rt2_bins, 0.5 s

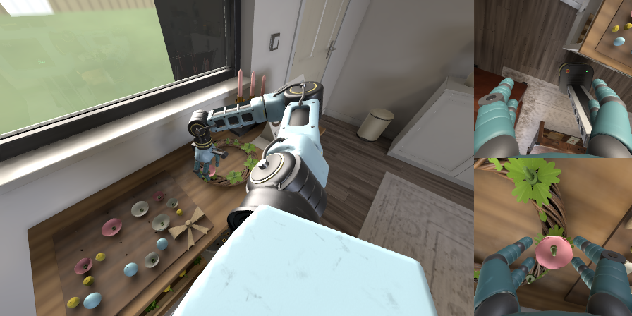R 362 -433 70, 0 0 -100, -2 100 0, 60, tips 19 -38 131, 19 38 131, -19 38 131, -19 -38 131. L 345 306 283, 0 0 -100, 0 -100 0, 112, tips 19 66 131, 19 -66 131, -19 -66 131, -19 66 131. Base. Head -67 45. Camera 84 -75 580, 27 -65 -71, -92 -39 0

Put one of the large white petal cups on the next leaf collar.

0 141 146 177 128 128 148 118 128 128 128 128 128 128 128 128 128 128 128 128 128 128 128 128 128 128 0 128 128 128 128 128 128 128 128 128 128 128 128 128 128 128 128 128
